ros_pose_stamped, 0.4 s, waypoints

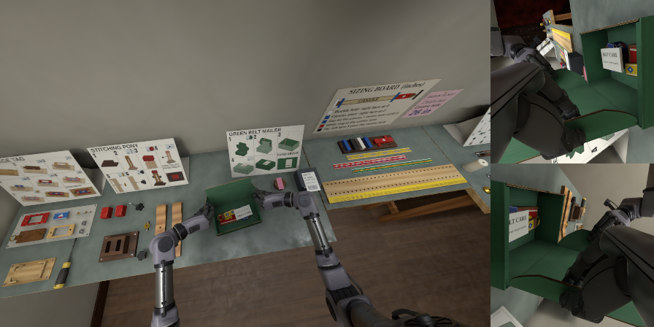R 442 -129 1045, 77 38 -50, -45 89 0, 3, tips 15 35 124, 21 52 125, 5 54 125, -12 59 121, -29 51 110. L 424 123 1044, 82 -28 -50, 33 94 0, 3, tips 15 -34 124, 21 -51 125, 5 -52 125, -12 -61 121, -29 -50 110. Base. Head -12 62. Camera 223 -14 1802, 46 -10 -88, -21 -98 0
right_pose: {position: {x: 0.4421, y: -0.1285, z: 1.0453}, orientation: {x: -0.200, y: 0.844, z: 0.112, w: 0.486}}
right_gripper: {position: 0.0031}
right_thumb: {thumb_x: 0.0148, thumb_y: 0.0350, thumb_z: 0.1235}
right_index: {index_x: 0.0209, index_y: 0.0523, index_z: 0.1248}
right_middle: {middle_x: 0.0050, middle_y: 0.0537, middle_z: 0.1248}
right_ring: {ring_x: -0.0119, ring_y: 0.0592, ring_z: 0.1205}
right_little: {little_x: -0.0289, little_y: 0.0512, little_z: 0.1096}
left_pose: {position: {x: 0.4237, y: 0.1227, z: 1.0441}, orientation: {x: 0.145, y: 0.854, z: -0.082, w: 0.492}}
left_gripper: {position: 0.0030}
left_thumb: {thumb_x: 0.0149, thumb_y: -0.0336, thumb_z: 0.1240}
left_index: {index_x: 0.0207, index_y: -0.0507, index_z: 0.1246}
left_middle: {middle_x: 0.0050, middle_y: -0.0524, middle_z: 0.1250}
left_ring: {ring_x: -0.0120, ring_y: -0.0611, ring_z: 0.1209}
left_little: {little_x: -0.0286, little_y: -0.0497, little_z: 0.1095}
base: {forward: 0.0000, left: 0.0000, turn_left: 0.000}
head: {pan: -0.211, tilt: 1.081}

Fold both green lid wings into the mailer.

right_pose: {position: {x: 0.4483, y: -0.1432, z: 1.0474}, orientation: {x: -0.278, y: 0.820, z: 0.160, w: 0.473}}
right_gripper: {position: 0.0302}
right_thumb: {thumb_x: 0.0152, thumb_y: 0.0193, thumb_z: 0.1236}
right_index: {index_x: 0.0221, index_y: 0.0683, index_z: 0.1247}
right_middle: {middle_x: 0.0050, middle_y: 0.0688, middle_z: 0.1247}
right_ring: {ring_x: -0.0131, ring_y: 0.0720, ring_z: 0.1216}
right_little: {little_x: -0.0320, little_y: 0.0663, little_z: 0.1098}
left_pose: {position: {x: 0.4288, y: 0.1384, z: 1.0467}, orientation: {x: 0.226, y: 0.836, z: -0.129, w: 0.484}}
left_gripper: {position: 0.0306}
left_thumb: {thumb_x: 0.0150, thumb_y: -0.0179, thumb_z: 0.1235}
left_index: {index_x: 0.0220, index_y: -0.0680, index_z: 0.1250}
left_middle: {middle_x: 0.0050, middle_y: -0.0670, middle_z: 0.1247}
left_ring: {ring_x: -0.0132, ring_y: -0.0739, ring_z: 0.1219}
left_little: {little_x: -0.0321, little_y: -0.0668, little_z: 0.1100}
base: {forward: -0.0002, left: -0.0001, turn_left: 0.000}
